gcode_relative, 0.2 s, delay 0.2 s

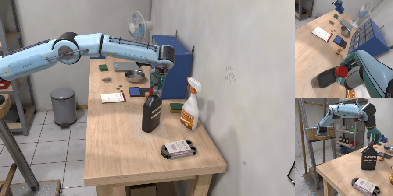R 959 -74 1107, 0 1 -100, 6 100 1, 32, tips 15 23 124, 22 70 126, 4 69 125, -12 64 122, -28 66 109. Camera 710 -1073 1649, 19 85 -50, 98 -18 6

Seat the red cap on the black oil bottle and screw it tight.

G91 G1 X0.5 Y1.2 Z-0.8 A0.1 B0.4 C-21.3 S17.1
